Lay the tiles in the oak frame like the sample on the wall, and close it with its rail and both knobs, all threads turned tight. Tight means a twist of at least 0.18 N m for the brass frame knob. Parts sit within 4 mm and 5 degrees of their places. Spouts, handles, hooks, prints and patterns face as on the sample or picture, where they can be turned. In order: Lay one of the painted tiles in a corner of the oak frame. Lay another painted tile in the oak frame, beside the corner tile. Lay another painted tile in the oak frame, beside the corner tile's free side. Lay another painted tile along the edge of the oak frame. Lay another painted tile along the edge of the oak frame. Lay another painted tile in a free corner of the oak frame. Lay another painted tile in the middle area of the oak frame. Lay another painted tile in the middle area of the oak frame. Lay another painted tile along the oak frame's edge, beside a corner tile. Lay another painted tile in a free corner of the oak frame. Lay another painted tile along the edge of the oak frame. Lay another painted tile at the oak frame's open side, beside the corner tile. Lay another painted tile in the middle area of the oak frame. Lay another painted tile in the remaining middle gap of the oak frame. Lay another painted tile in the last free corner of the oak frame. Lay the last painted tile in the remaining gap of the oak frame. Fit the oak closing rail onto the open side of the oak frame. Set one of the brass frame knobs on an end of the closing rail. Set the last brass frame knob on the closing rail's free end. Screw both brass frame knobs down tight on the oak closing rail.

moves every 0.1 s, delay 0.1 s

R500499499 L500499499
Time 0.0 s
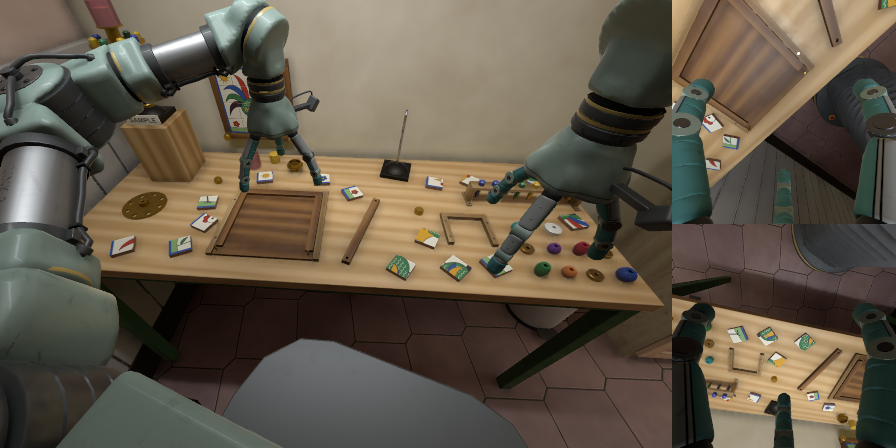C545 R568569314500600500407500537142t500418647i571541647m429541647e620528271 L473580369500600500593500464142t500582647i571459647m429459647e413535334 E521545

B502500503
B507498513
B514497526
R501500500 L501499500 B521495540
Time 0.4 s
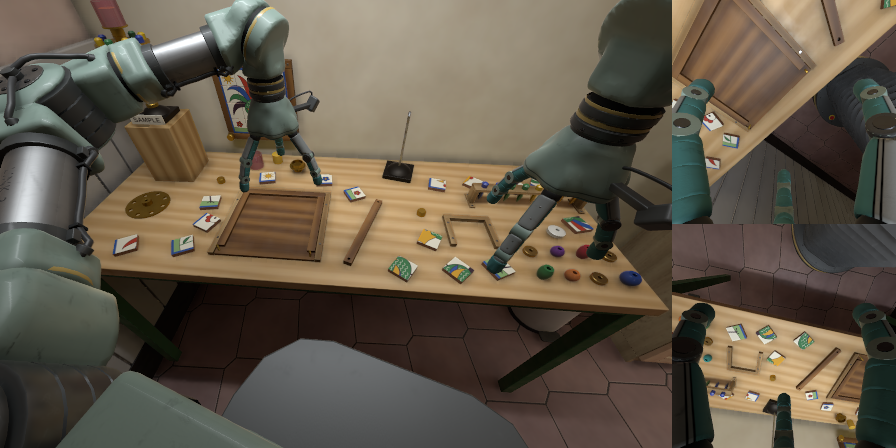C545 R568568314500600500407500537142t500418647i571541647m429541647e621528272 L473580369500600500593500464142t500582647i571459647m429459647e414535335 E521545

B528494551
B534493562
B539493571
B542493578
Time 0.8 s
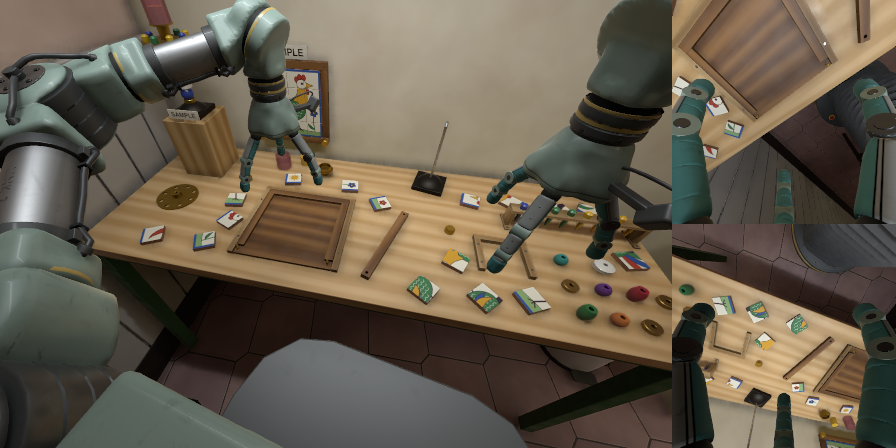C545 R568569314500600500407500537142t500418647i571541647m429541647e620528271 L473580369500600500593500464142t500582647i571459647m429459647e413535334 E521545

B544493582
B545492584
B545492583
B543492580
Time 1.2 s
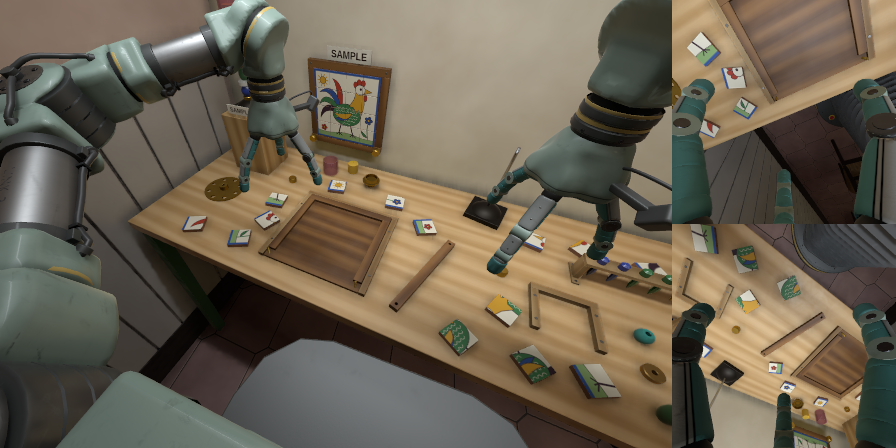C545 R568569314500600500407500537142t500418647i571541647m429541647e620528271 L473580369500600500593500464142t500582647i571459647m429459647e413535334 E521545

B540493574
B536494567
B531494557
B525495546
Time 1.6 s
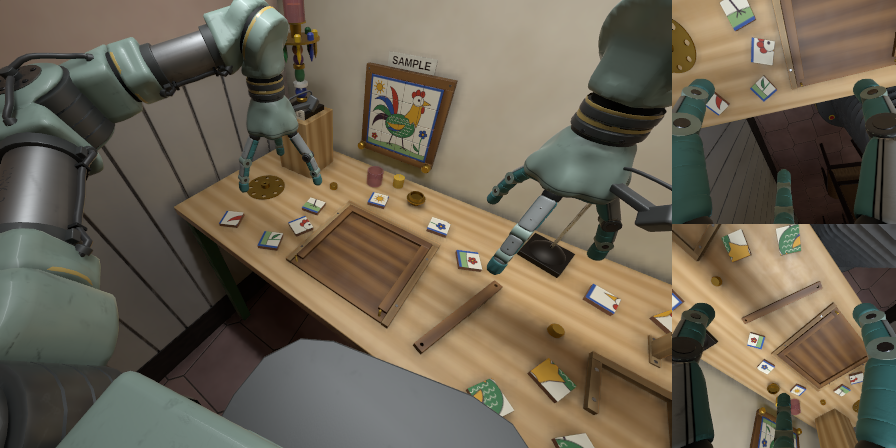C546 R568569313500600499407500537142t500418647i571541647m429541647e620528270 L473580368500600500593500464142t500582647i571459647m429459647e413535333 E521545

B518496534
B511498520
hold
hold
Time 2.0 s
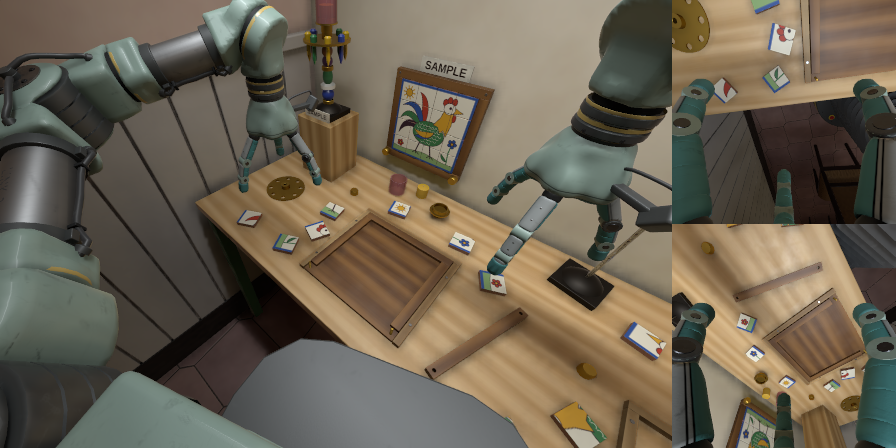C546 R568569313500600499407500537142t500418647i571541647m429541647e620528270 L473580368500600500593500464142t500582647i571459647m429459647e413535333 E521545

hold
hold
hold
hold
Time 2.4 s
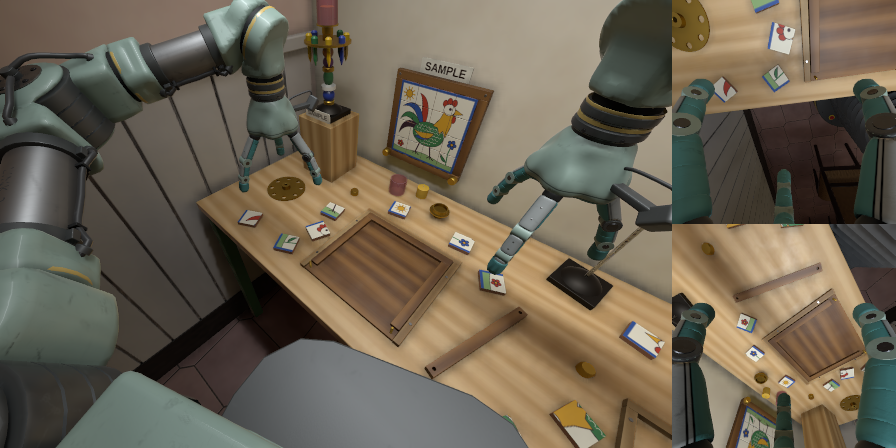C545 R568569314500600500407500537142t500418647i571541647m429541647e620528271 L473580369500600500593500464142t500582647i571459647m429459647e413535334 E521545

E486501
E459502
R500498497 E423503
E392505
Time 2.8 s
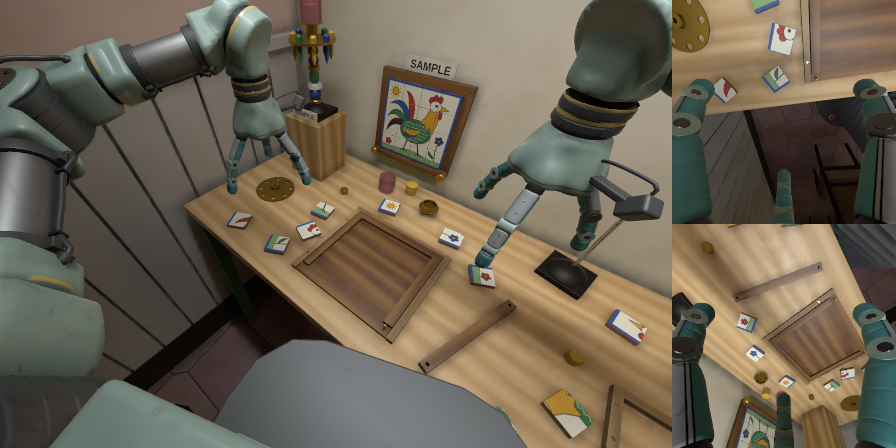C546 R557569321500600500403500526142t500418647i571541647m429541647e615528285 L457580365500600500597500475142t500582647i571459647m429459647e402535323 E514545

E375505
E376506
E396505
E431503
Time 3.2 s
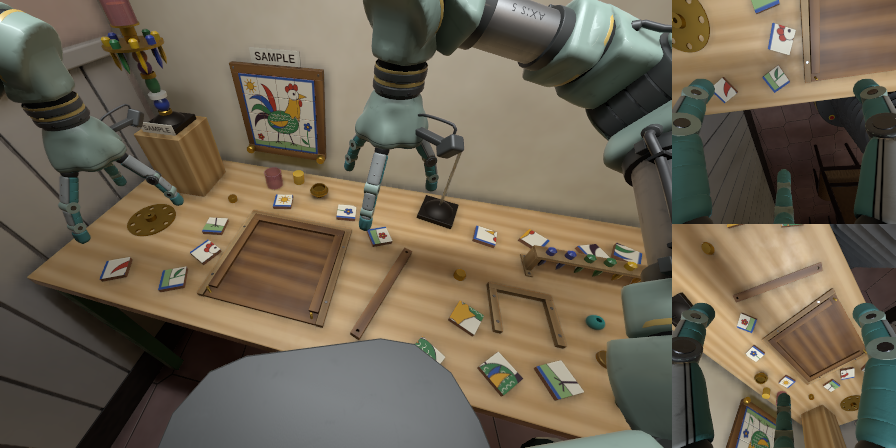C547 R508568337500600500403500477142t500418647i571541647m429541647e576527332 L399580328500600500597500524142t500582647i571459647m429459647e370535265 E486547

hold
hold
L501498499
hold
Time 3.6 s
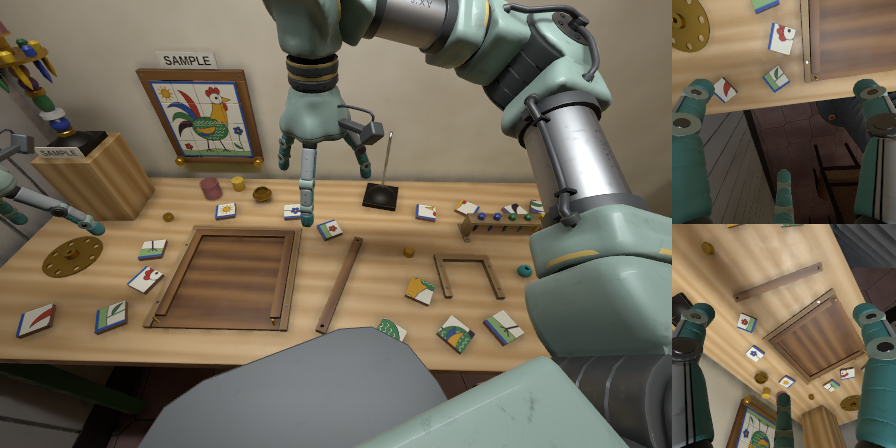C547 R495568337500600500406500465142t500418647i571541647m429541647e562527340 L387580314500600500593500536142t500582647i571459647m429459647e366535248 E479547

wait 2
R508505504500501500500t500503500i497498500m503498500 L504503506501497499500t500497500i497502500m503502500
R517512511501503499500t500512500i490494500m510494500 L508508515501494498500t500488500i490506500m510506500
R531523521501506498500i490494500m510494500 L514517530502488496500t500488500i490506500m510506500
R541530529501508497500t500510500i491495500m509495500 L519523541503483494500t500490500i490505500m510505500
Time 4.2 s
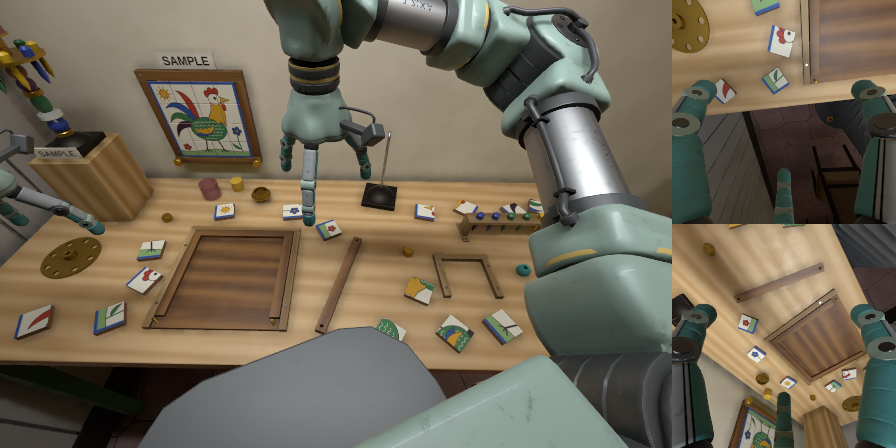C547 R497570339501600500406501466133t500425647i564537647m436537647e567529341 L388581317502600501592498539133t500575647i565463647m435463647e368537252 E479547

R549536534501510496500t500507499i491495499m509495499 L522528550505477492500t500493500i491505500m509505500
R551538536501511495500t500506500i491495500m509495500 L523529553506474492500t500494500i490506500m510506500
R552539535502512494500t500505500i491495500m509495500 L522530554508472492500t500495500i491506500m510506500
R552539535502513494500t500506500i490494500m510494500 L522530554509470492500t500494500i491506500m509506500
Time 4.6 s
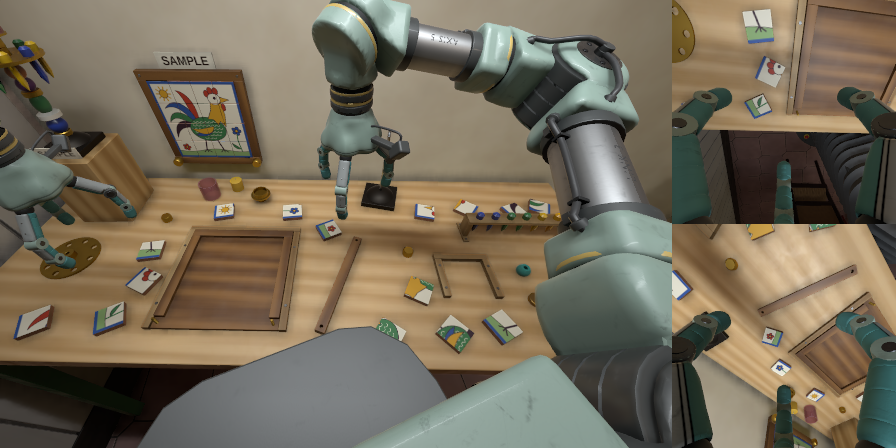C547 R513583350506600500403505478110t500435647i554531647m446531647e580536338 L395591334510599507578488562109t500565647i553469647m447469647e373546264 E479547

R551539535502513494500t500507500i490494500m510494500 L521531553510469492500t500493500i490506500m510506500
R551539536501514494500t500508500i490494500m510494500 L522531553511468492500t500492500i490505500m509505500
R551539536501514494500t500508500i496498500m504498500 L521531553512468494500t500492500i496502500m504502500
R551539536501514493500t500508500i496498500m504498500 L522531552513468495500t500492500i496502500m504502500
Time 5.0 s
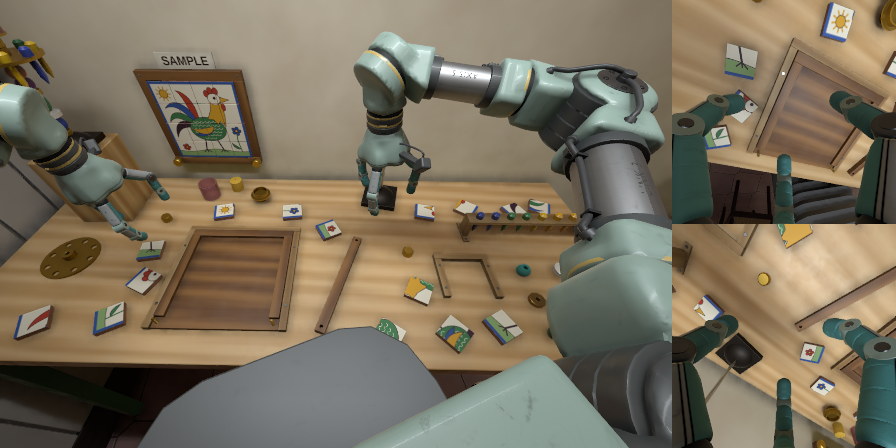C547 R531597363513599500401512494087t500443647i543525647m457525647e589543335 L403602353514597522549474583087t500557647i543475647m457476647e380558273 E479547

R550539536500513493500t500508500 L522530551513468496500t500492500m502501500
R550539536500513494500t500499500i495497499m505497499 L522531550513469497500t500500499i494503499m506503499e535538526
R550539536500512494500t500512499i481489496m519489496 L522531550513470498500t500488498i480511495m520511495e540534528
R550539536500512494500t500504500i496498500m504498500 L523532550512471500500t500496499i496502499m504502499e544525529
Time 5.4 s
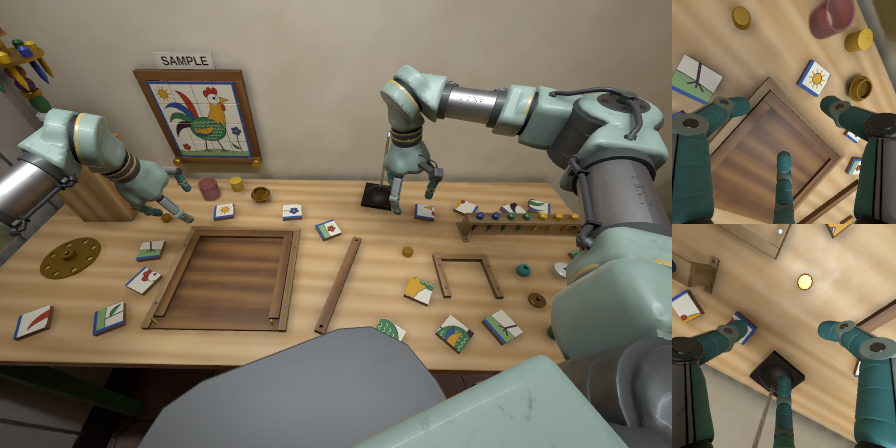C547 R548611376520598497402520509078t500449647i539523646m461523646e593549334 L410613372507592539514460591077t500550647i539478646m461478646e390570282 E479547

R549538535500511495500t500516497i487493497m513493497 L523531548512473501500t500497501i505498501m495498501e544511530
R546536533500510495500t500498500i510506502m490506502 L521530544510477502500t500503501i511494502m489494502e547503531
R539529527501508496500 L517524535509482502500e542499527
R528521520501506497500 L512516526506488501500e537498521
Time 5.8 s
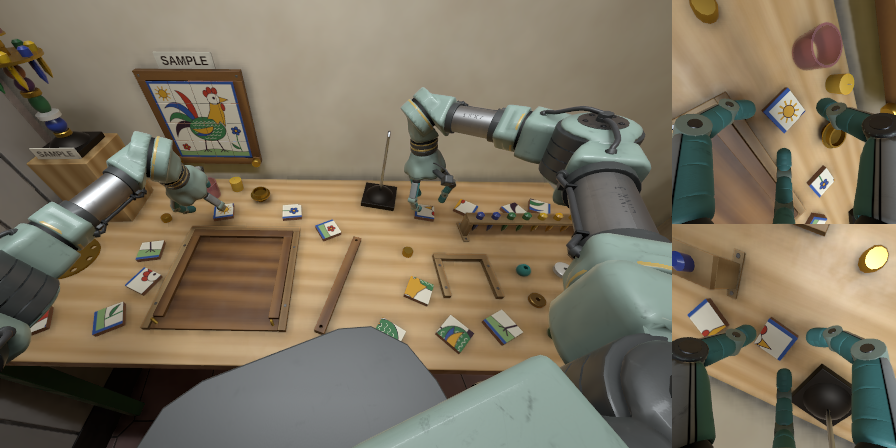C547 R565624388525597493406526522060t500459646i532519646m468519646e590555335 L417624388493586550487450586074t500546647i538478646m461478646e405573291 E479547

R516511511 L506508514504493501500e524498513
hold
hold
hold
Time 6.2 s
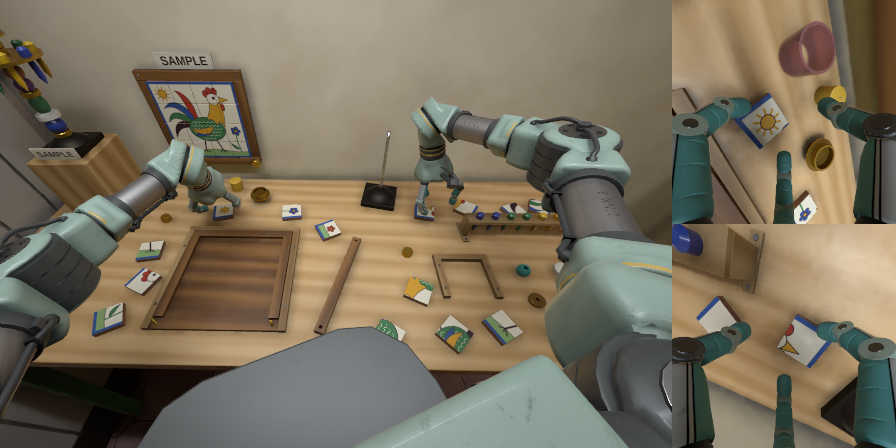C547 R571629392526596492407527526076t500454646i540523647m460523647e589557335 L419628394487584552481446582076t500547647i540477646m460477646e410572294 E479547

hold
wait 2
R499498498 L500498498
R499497497 L499497497
hold
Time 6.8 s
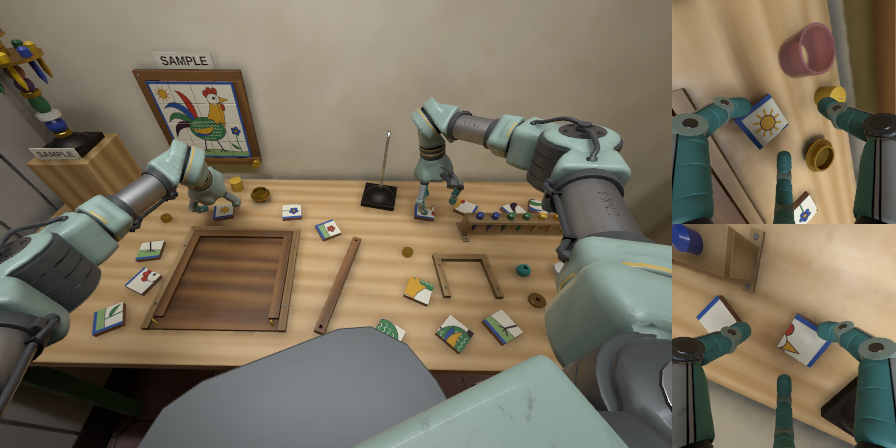C547 R571629392526596493407527525076t500454646i540523647m460523647e589557335 L419628394487584553481446582076t500547647i540477646m460477646e410572294 E479547

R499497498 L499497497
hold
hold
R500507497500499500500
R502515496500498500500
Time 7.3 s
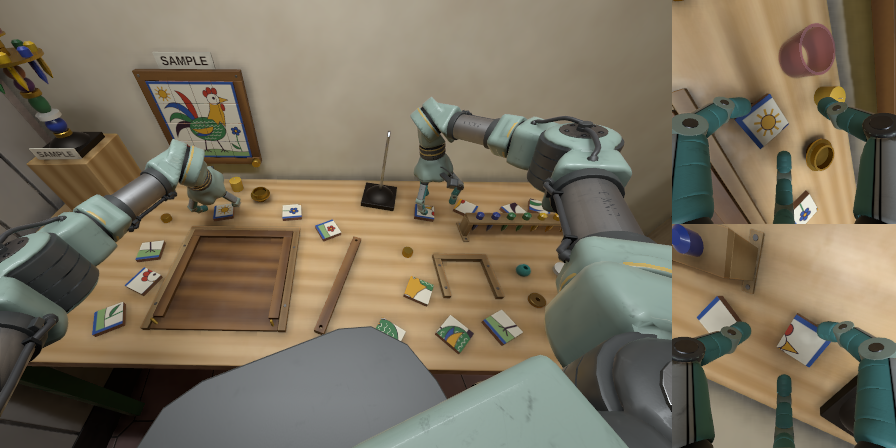C547 R571629392526596493407527525076t500454646i540523647m460523647e589557335 L419627393487584553481446582076t500547647i540477646m460477646e409572294 E479547

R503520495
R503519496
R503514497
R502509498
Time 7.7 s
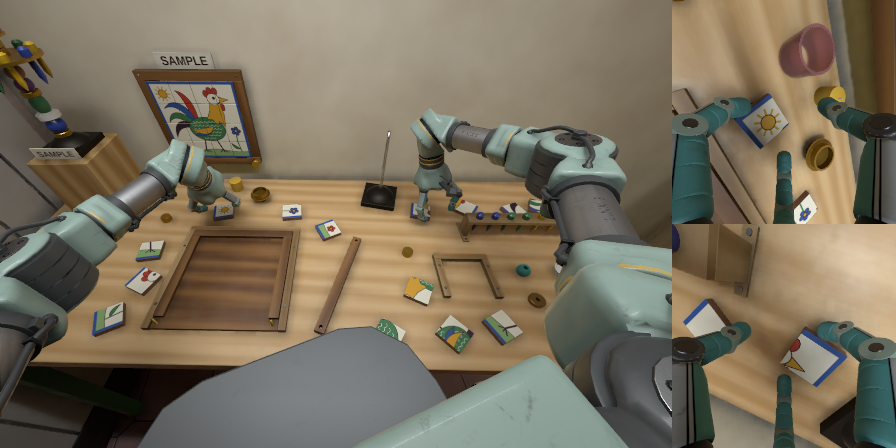C547 R572636391527596493407527524076t500454646i540523647m460523647e590561335 L419627393487584553481446582076t500547647i540477646m460477646e409572294 E479547

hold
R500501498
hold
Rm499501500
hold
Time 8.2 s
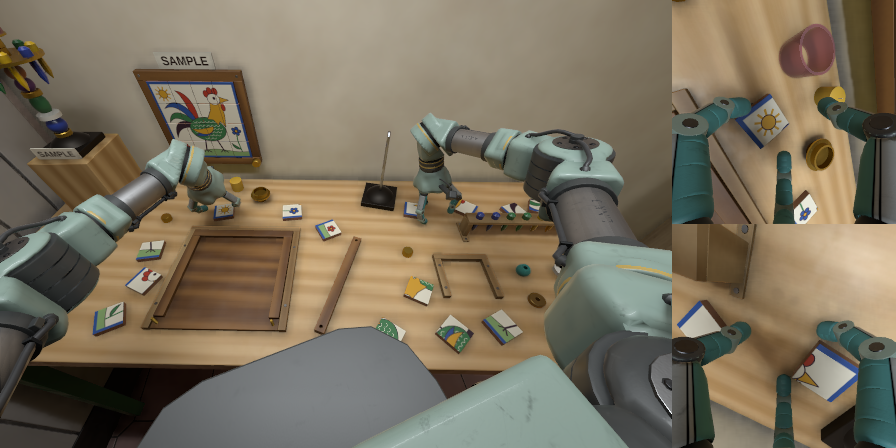C547 R572637391526596493407527524075t500454646i540522647m460522647e590562335 L419627394487584553481446582076t500547647i540477646m460477646e409572294 E479547

Ri501501500m498501500
R500496499
R499491499i501502500
R497484499m498502500
R495478499i500501500m500501500
R495479499i500499500m501500500
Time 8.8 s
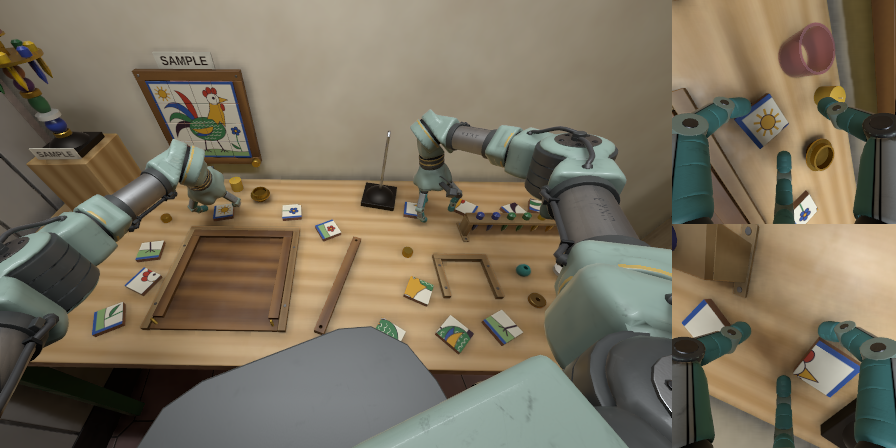C547 R571633391526596493407527524078t500454646i540524647m459524647e590560335 L419627393487584553481446582076t500547647i540477646m460477646e409572293 E479547

R497484499i500499500
R498491499
R499495499
hold
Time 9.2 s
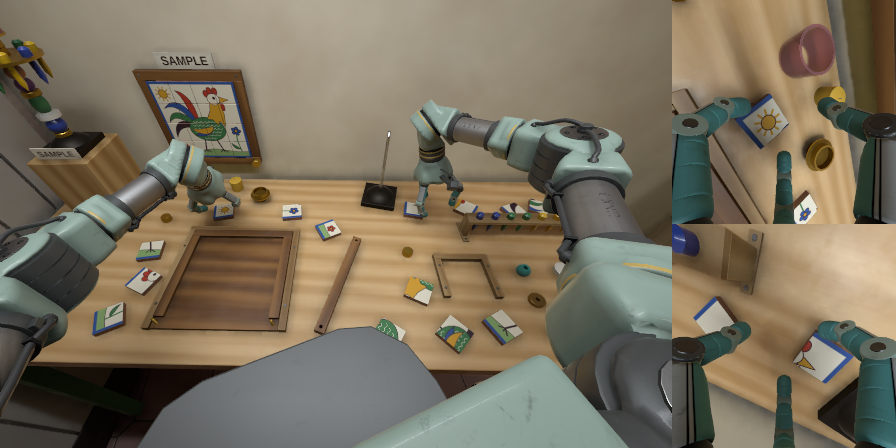C547 R571629391526596493407527524077t500454646i541523647m460524647e590558335 L419627394487584553481446582076t500547647i540477646m460477646e409572294 E479547

hold
hold
R494494500501499503500 L495491489500496500500
R488491502502499506500 L488484477499491499500e479486492
R483494504502499509500 L477476460498483499500e463477483
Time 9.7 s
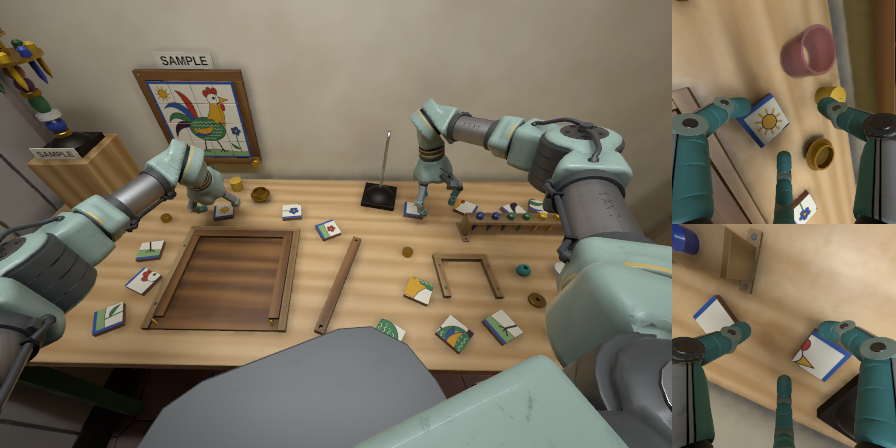C547 R569628392524597494406525523077t500454646i541523647m460524647e590557335 L418626391485584552478446581076t500547647i540477646m460477646e406571292 E479547

R482500503502499509500 L469474446497476498500e457467479
R487504502502500507500 L463480434495470497500e456469474
R493503500501500504500 L460487428494466497500e459470471
L458496425494464496500e463478470
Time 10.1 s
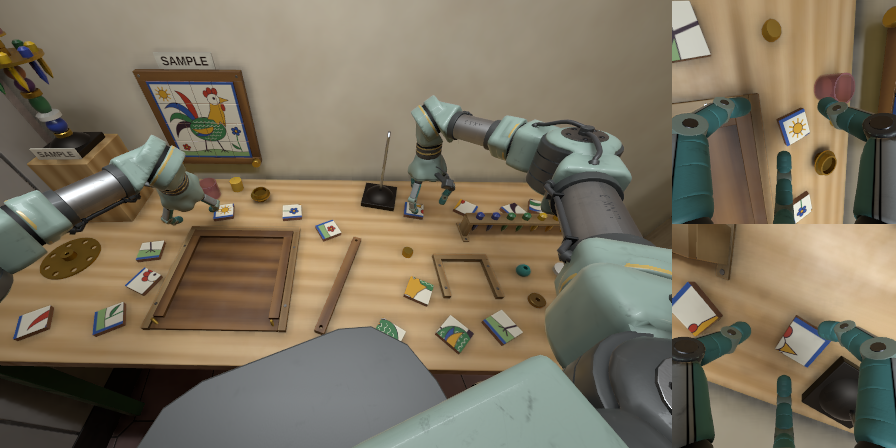C547 R564629393515599496404516523077t500454646i541523647m460524647e590559335 L406619371473587542452450572076t500547647i540477646m460477646e390560283 E479547

L458502424495463496500e466484469
R499498499 L459512426496465495500e467497465
L462520430496468495500
L469524443497475496500
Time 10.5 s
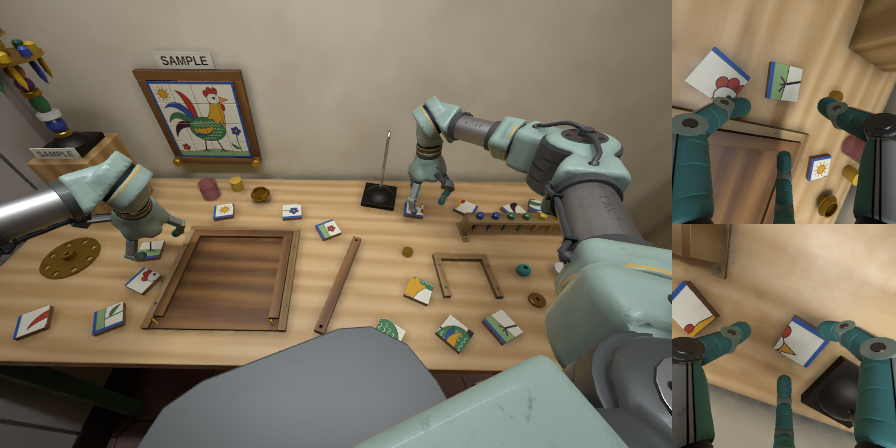C547 R564629393515599496404516523077t500454646i541523647m460524647e590559335 L392622346464590524424457548076t500547647i540477646m460477646e378557271 E479547

L477522458497482497500
L488515476498490499500
hold
hold
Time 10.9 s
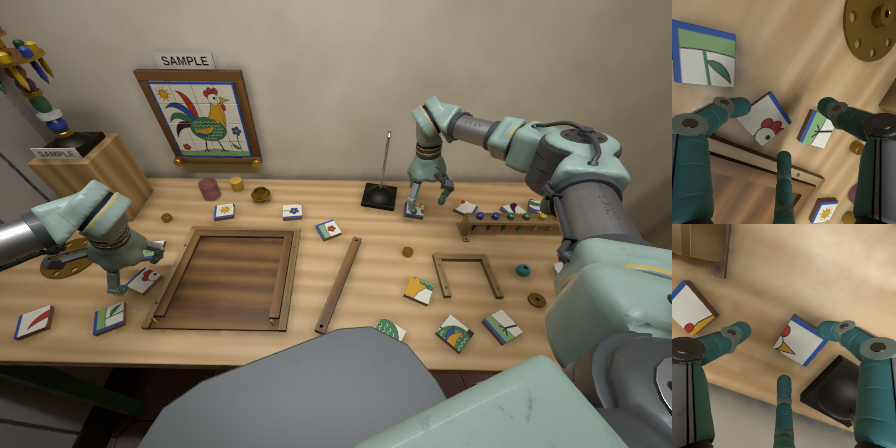C547 R564629394515599496404516523077t500454646i541523647m460524647e590559335 L386628335463591516416459536076t500547647i540477646m460477646e374560265 E479547

L500499499500500500500
R500498498
R500499498
R501506497
R502514497
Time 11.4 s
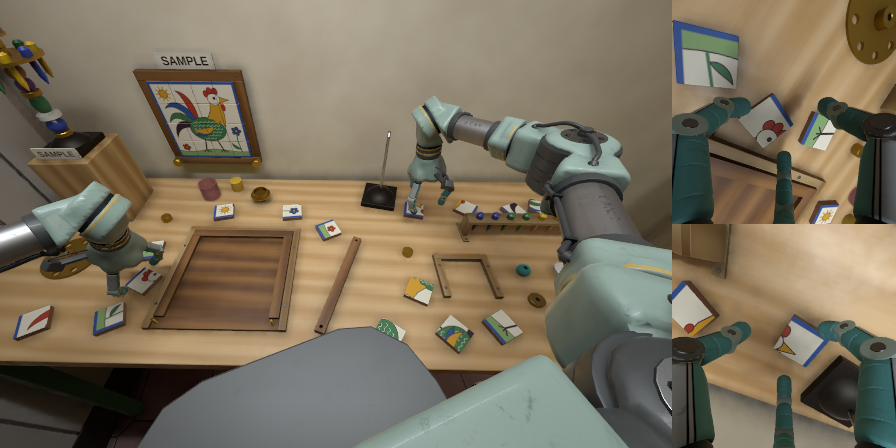C547 R564630393515599496404516523077t500454646i541523647m460524647e590559335 L386628335463591516416460536076t500547647i540477646m460477646e374560265 E479547

R503519497
R503518498
R502513498
R501509498
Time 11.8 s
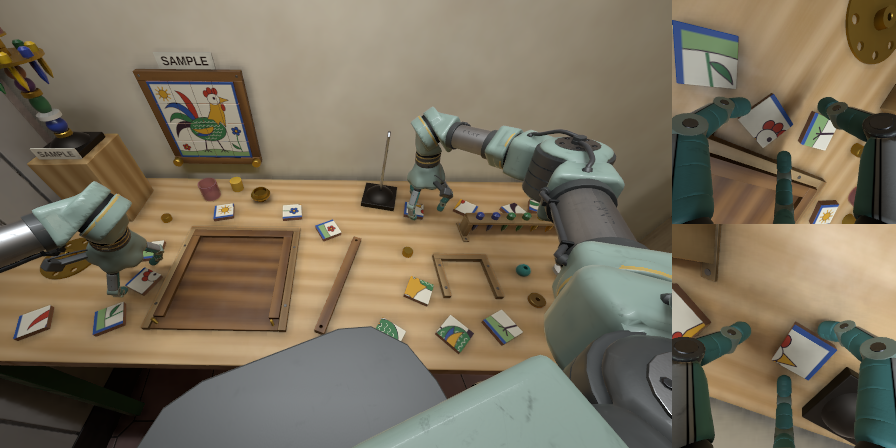C547 R565636393515599496404516523077t500454646i541523647m460524647e590563335 L386628335463591516416460536076t500547647i540477646m460477646e374560265 E479547

R500504498
hold
hold
R500501498500500499500t500504500i496498500m504498500
Rt500512500i489494500m511494500
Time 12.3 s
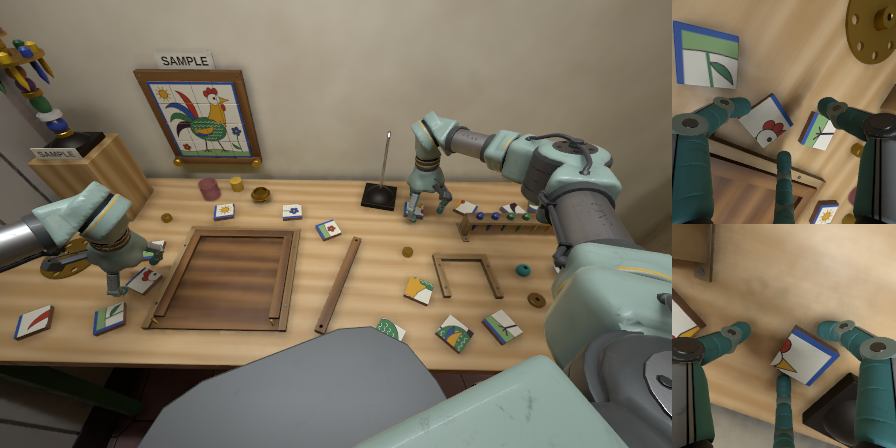C547 R565637393515599496404515523077t500454646i541523646m460523646e590564335 L386628335463591516416459536076t500547647i540477646m460477646e374560265 E479547

R501502498
R501503499t500505500i490495500m509495500
R501502499t500501500i499500500m501500500
R501499498t500502499i495498499m505498499
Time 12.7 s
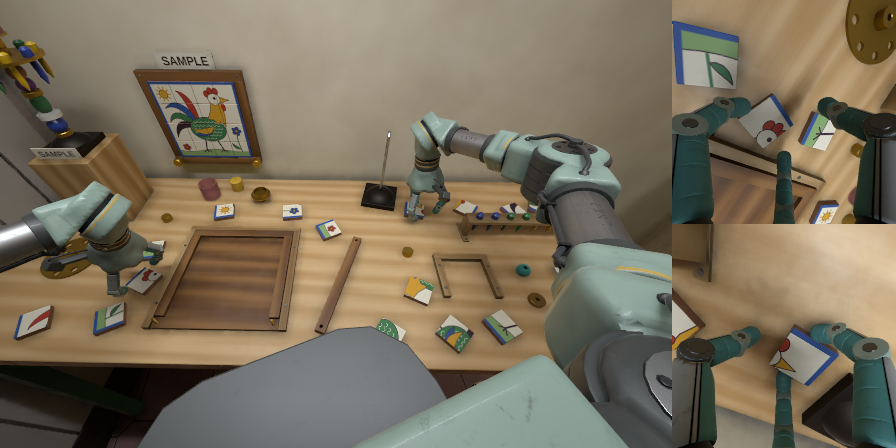C547 R565638393515599496404515524059t500464647i534518647m467518647e590564335 L386628335463591516416460536076t500547647i540477646m460477646e374560265 E479547

R501490498500497500500t500508498i489496497m510495497
R497477498500491500500t500512497i483492495m516492495
R482463495500478500500m516492495
R464455490500464500500
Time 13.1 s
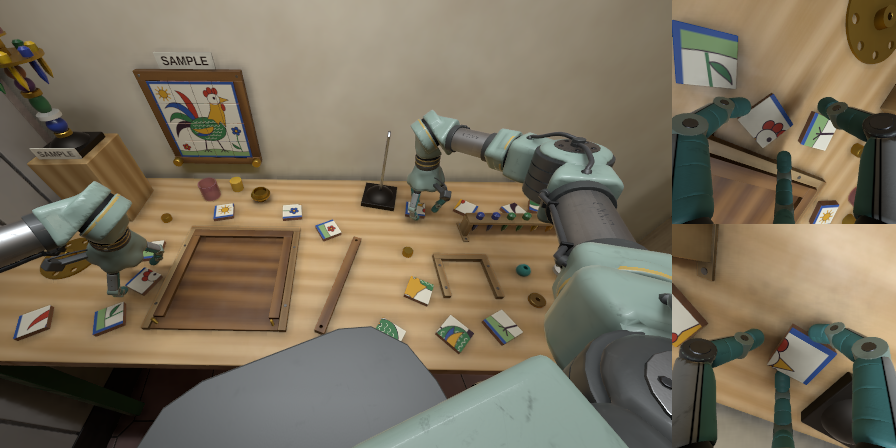C547 R565634393515599497403515518050t500473644i533515646m467515646e591560334 L386628335463591516416460536076t500547647i540477646m460477646e374560265 E479547

R449457485500453501500
R443463484500448501500t500492503i496502501m504502501
R440473483499446501500t500491503i495502501
R440481483499446501500i494502501m505503501
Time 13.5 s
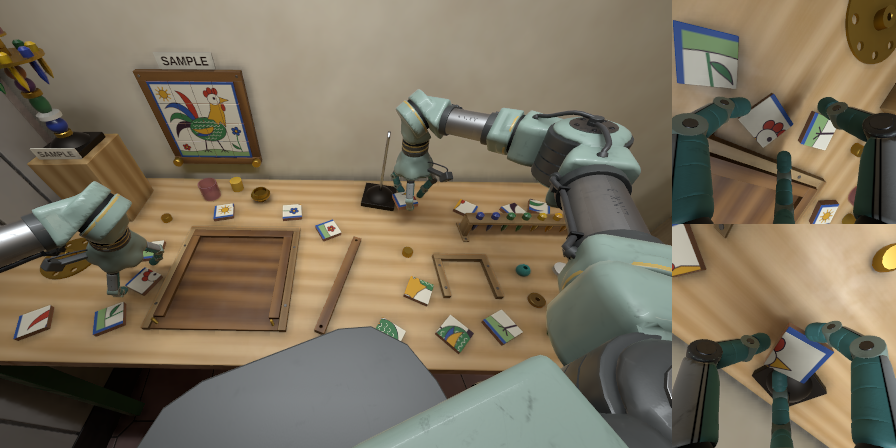C547 R548621389514599505407515466051t500472645i534514646m467514646e589553336 L386628335463591516416459536076t500547647i540477646m460477646e374560265 E479547

R439487482499446501500i492502500m507502500
R439490482499446501500i491502499m509502499
R439493481499446501500i491501499m510501499
R439496481499446501500i490500498m511500498
